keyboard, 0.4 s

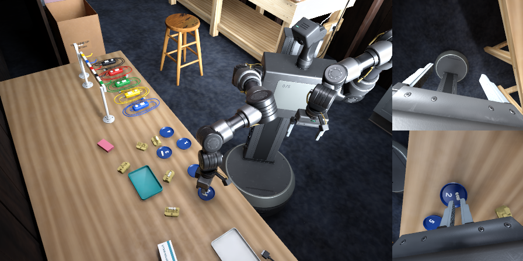R 97 996 600, 0 100 0, -36 -1 -93, 14. L 492 818 762, 0 100 0, -99 0 13, 110. Camera 1046, 4 73 68, 100 -6 0

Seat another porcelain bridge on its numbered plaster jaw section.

R> d2 f9 s2
